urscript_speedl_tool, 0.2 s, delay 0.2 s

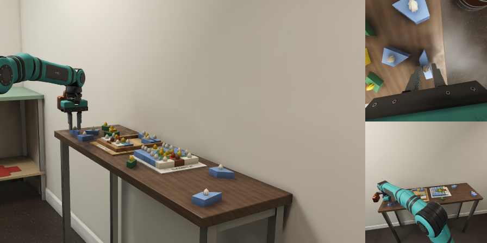R -478 401 1877, 0 100 0, -81 0 -59, 28. Camera 437, 0 19 98, 100 -3 0

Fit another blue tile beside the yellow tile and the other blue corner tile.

speedl(in_tool([0.000, 0.000, 0.000, 0.00, 0.00, 0.02]), a=5)
rq_move(241)
